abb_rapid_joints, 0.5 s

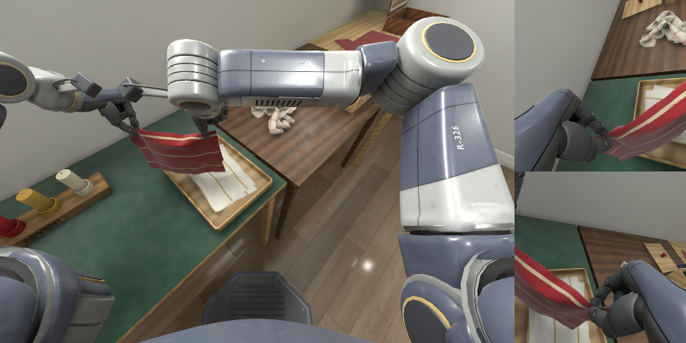R joints -2 108 -89 88 70 -84 89, 461 126 218, 1 10 -100, 100 8 2, 0, tips 17 39 123, 20 53 124, 7 45 63, -10 43 56, -22 42 51. L joints 77 85 -64 105 84 -78 20, 475 316 217, 0 -10 -99, -99 13 -2, 0, tips 15 -37 125, 17 -51 126, 7 -45 62, -10 -43 56, -22 -42 50. Torso joints 466. Base. Head 0 55. Camera 105 2 556, 57 0 -82, 0 -100 0
T_ROB_R: MoveAbsJ [-2.1,108.4,-89.2,88.2,70.2,-84.1,89.4], vmax, fine, tool0;
T_ROB_R: g_MoveTo 0.0;
T_ROB_R: Set_thumb [17.3,39.4,122.8];
T_ROB_R: Set_index [20.5,52.6,124.3];
T_ROB_R: Set_middle [6.6,45.3,63.1];
T_ROB_R: Set_ring [-9.9,43.3,56.4];
T_ROB_R: Set_little [-21.6,42.0,51.3];
T_ROB_L: MoveAbsJ [76.9,84.7,-64.5,104.7,83.6,-78.3,20.1], vmax, fine, tool0;
T_ROB_L: g_MoveTo 0.0;
T_ROB_L: Set_thumb [15.1,-37.2,125.4];
T_ROB_L: Set_index [17.0,-51.4,125.6];
T_ROB_L: Set_middle [6.6,-45.1,62.5];
T_ROB_L: Set_ring [-9.9,-42.6,55.6];
T_ROB_L: Set_little [-21.9,-41.9,50.5];
Set_torso [466.1];
Set_base [0.0,0.0,0.0];
Set_head [0.0,55.0];

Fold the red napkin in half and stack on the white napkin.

T_ROB_R: MoveAbsJ [-0.8,109.5,-87.5,90.1,69.8,-89.1,94.7], vmax, fine, tool0;
T_ROB_R: Set_thumb [17.2,54.2,116.8];
T_ROB_R: Set_index [19.6,38.5,117.9];
T_ROB_R: Set_middle [6.7,45.2,63.6];
T_ROB_R: Set_ring [-10.0,43.0,56.4];
T_ROB_R: Set_little [-21.1,41.4,52.0];
T_ROB_L: MoveAbsJ [71.5,85.7,-63.0,100.4,86.0,-77.9,15.6], vmax, fine, tool0;
T_ROB_L: Set_thumb [17.2,-61.6,115.6];
T_ROB_L: Set_index [21.1,-29.5,115.7];
T_ROB_L: Set_middle [6.6,-44.8,63.1];
T_ROB_L: Set_ring [-10.0,-42.4,56.2];
T_ROB_L: Set_little [-21.6,-41.9,50.5];
